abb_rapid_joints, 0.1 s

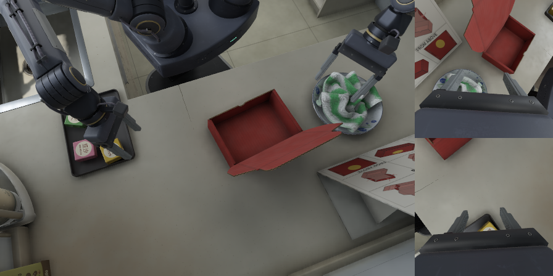R joints -60 -37 -77 106 -41 61 -54, 350 -458 89, 37 18 -91, 65 -75 12, 73. L joints -9 41 10 64 4 69 -57, 584 24 167, 7 -52 -85, -95 -29 10, 92. Torso joints 394. Base. Camera 659 -453 748, -27 22 -94, 63 78 0
T_ROB_R: MoveAbsJ [-60.2,-37.0,-76.7,106.5,-41.2,61.5,-54.3], vmax, fine, tool0;
T_ROB_R: g_MoveTo 73.4;
T_ROB_L: MoveAbsJ [-9.3,41.0,9.5,63.5,3.8,68.6,-57.2], vmax, fine, tool0;
T_ROB_L: g_MoveTo 91.9;
Set_torso [393.7];
Set_base [0.0,0.0,0.0];

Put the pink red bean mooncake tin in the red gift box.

T_ROB_R: MoveAbsJ [-61.6,-38.9,-78.4,101.1,-42.1,70.2,-64.4], vmax, fine, tool0;
T_ROB_L: MoveAbsJ [-8.7,49.5,10.9,46.5,2.7,84.1,-63.6], vmax, fine, tool0;
